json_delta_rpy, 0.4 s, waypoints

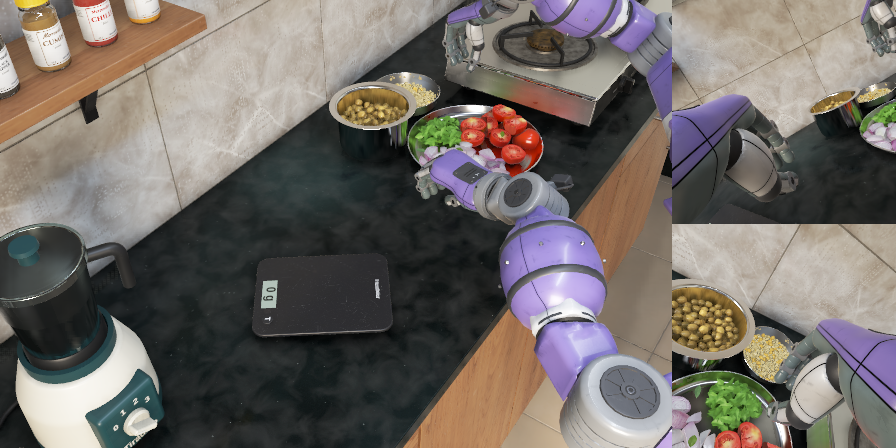R 339 -630 181, 0 1 -100, 52 -85 0, 22, tips 15 28 125, 21 65 126, 4 65 125, -12 66 122. L 456 -287 152, 14 -50 -86, -49 72 -50, 12, tips 15 -34 124, 21 -61 125, 4 -62 125, -12 -63 122. Camera 705 558 874, -6 -74 -67, -99 13 -5

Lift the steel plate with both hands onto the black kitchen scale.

{"right": {"position": {"x": -14.1, "y": -67.9, "z": -57.5}, "rotation": {"roll": -0.4, "pitch": 0.1, "yaw": -23.6}, "thumb": {"thumb_x": 0.1, "thumb_y": 0.0, "thumb_z": 0.0}, "index": {"index_x": 0.0, "index_y": 0.1, "index_z": 0.1}, "middle": {"middle_x": 0.0, "middle_y": -0.3, "middle_z": 0.4}, "ring": {"ring_x": 0.0, "ring_y": -0.2, "ring_z": 0.0}}, "left": {"position": {"x": -109.2, "y": -93.0, "z": -52.4}, "rotation": {"roll": -7.1, "pitch": -9.1, "yaw": -20.4}, "grip": 0.15, "thumb": {"thumb_x": -0.4, "thumb_y": 2.2, "thumb_z": 0.5}, "index": {"index_x": 0.0, "index_y": -1.7, "index_z": 0.5}, "middle": {"middle_x": 0.0, "middle_y": -0.6, "middle_z": 0.2}, "ring": {"ring_x": 0.0, "ring_y": 0.6, "ring_z": 0.0}}}
